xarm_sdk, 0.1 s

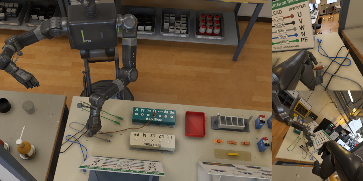R 360 -356 251, 25 34 -91, 52 74 42, 10, tips 17 29 106, 17 65 108, 7 43 74, -10 40 66, -21 39 60. L 579 -82 36, 8 -41 -91, -98 -18 0, 10, tips 17 -29 106, 18 -65 107, 6 -43 74, -10 -40 66, -22 -39 59. Base. Camera 1349 124 1716, -53 6 -85, 9 100 1
right.set_servo_cartesian([359.9, -355.5, 251.4, 155.0, 0.2, 144.7])
right.set_gripper_position(93)
right.move_thumb(17.1, 28.8, 106.2)
right.move_index(17.4, 65.3, 107.8)
right.move_middle(6.6, 43.3, 73.9)
right.move_ring(-9.5, 40.0, 65.8)
right.move_little(-21.1, 38.8, 59.5)
left.set_servo_cartesian([578.5, -82.4, 35.7, 180.0, -24.8, -79.7])
left.set_gripper_position(89)
left.move_thumb(17.5, -29.0, 106.3)
left.move_index(17.7, -64.7, 107.4)
left.move_middle(6.3, -43.4, 74.2)
left.move_ring(-10.0, -40.1, 66.0)
left.move_little(-21.5, -39.1, 59.5)
base.move(0.0, 0.0, 0.0)

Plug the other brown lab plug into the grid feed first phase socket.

right.set_servo_cartesian([360.1, -355.4, 251.4, 154.9, 0.2, 144.7])
right.set_gripper_position(92)
right.move_index(17.2, 65.1, 107.7)
right.move_middle(6.6, 43.3, 74.1)
right.move_ring(-9.6, 40.2, 65.4)
right.move_little(-21.3, 39.3, 59.1)
left.set_servo_cartesian([582.1, -83.3, 32.8, 179.7, -25.1, -80.0])
left.set_gripper_position(70)
left.move_thumb(17.4, -32.0, 106.3)
left.move_index(17.7, -62.7, 107.4)
left.move_middle(6.3, -43.5, 74.1)
left.move_ring(-10.2, -39.5, 65.9)
left.move_little(-21.8, -39.1, 59.6)
base.move(-0.1, -0.1, 0.0)
